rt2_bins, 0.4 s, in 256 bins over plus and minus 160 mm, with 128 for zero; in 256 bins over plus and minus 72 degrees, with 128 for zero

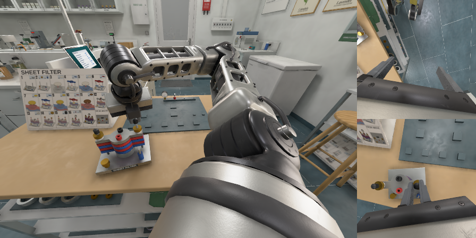R 370 -300 968, 35 -26 -90, -60 -80 0, 15. L 407 224 1171, 0 0 -100, 0 100 0, 110. Base. Head -62 36. Camera 81 -77 1209, 38 -71 -59, -88 -47 0

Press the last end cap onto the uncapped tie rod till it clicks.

0 128 127 117 128 128 128 255 128 128 128 128 128 128 0 128 128 128 128 128
